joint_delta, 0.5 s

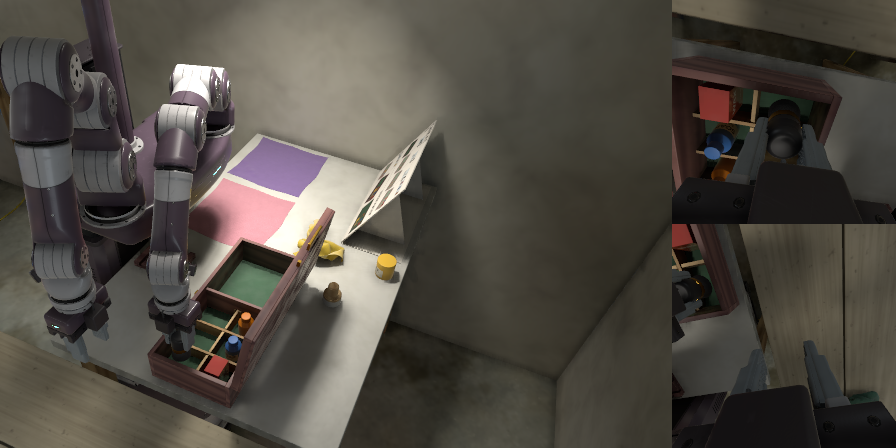R joints 63 11 25 125 -1 19 -63, 185 -436 243, 0 -1 -100, 1 -100 1, 42. L joints -67 63 17 57 -1 43 -22, 261 -290 117, 1 0 -100, -100 0 -1, 34. Torso joints 823. Base. Camera 718 -823 1060, -20 73 -66, 93 35 11

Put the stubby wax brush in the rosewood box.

L500581495448500475501495 B500500500
